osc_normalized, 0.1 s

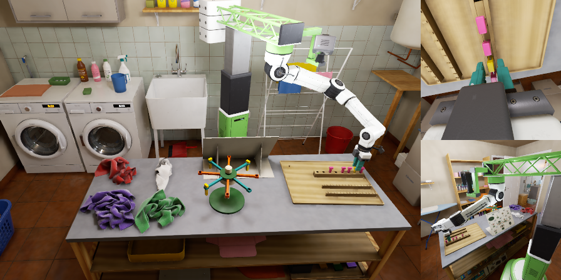R 777 317 81, 0 0 -100, -89 46 0, 26. Base. Camera 1481 -978 1074, -74 37 -56, 44 90 0

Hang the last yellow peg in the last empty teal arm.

[0.001, 0.002, -0.005, -0.002, 0.003, 0.000, 1.00, 0.000, 0.000, 0.000]
